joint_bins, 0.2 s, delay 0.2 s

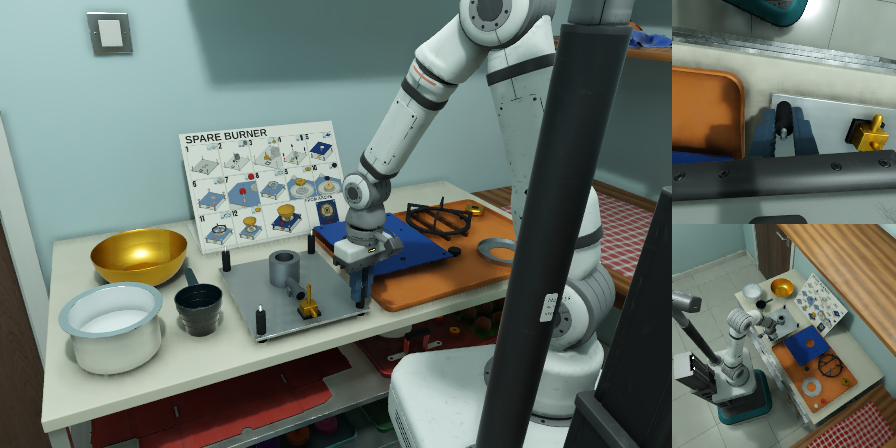R joints -36 17 135 0 29 9, 350 214 48, 0 0 -100, -47 88 0, 16. Torso joints 435. Base. Camera -451 436 585, 89 -18 -42, -19 -98 3

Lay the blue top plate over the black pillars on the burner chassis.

128 128 128 128 128 128 74 128 128 128 128
